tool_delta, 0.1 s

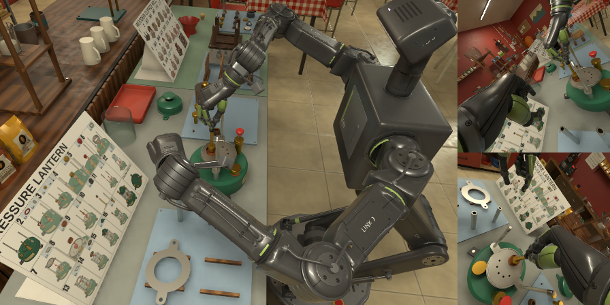R -20 590 707, -2 100 2, -94 -1 -35, 0, tips 15 43 124, 24 49 125, 7 49 125, -10 42 59, -21 41 54. L -107 564 526, -11 92 37, 28 39 -88, 24, tips 15 -20 124, 15 -74 125, 7 -44 74, -10 -40 66, -21 -39 60. Base. Camera 808, 4 71 71, 100 -5 0

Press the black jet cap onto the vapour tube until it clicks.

R500500505500500500501t502514495i498494497m499494497r500501497l500501498 L500500500500500500499t500500500i500499500m500500500r500500500l501500500 B500500500
